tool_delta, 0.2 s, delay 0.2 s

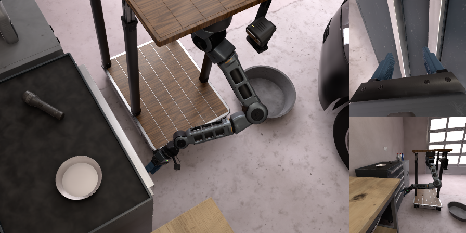R -23 1636 546, -64 58 -50, -45 -82 -36, 67. Camera 1984, 5 89 46, 100 -6 0

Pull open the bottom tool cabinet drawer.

R519455547466491505493
